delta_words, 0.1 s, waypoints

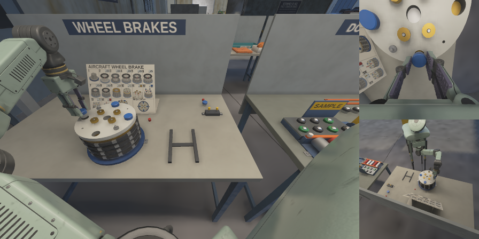R -410 307 433, 0 100 0, -15 0 -99, 34. Base. Head -34 40. Camera 510, 0 64 77, 100 0 0

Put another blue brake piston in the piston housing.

R right 2 down 10 tipaway 0 close 9 B500499500 E504500
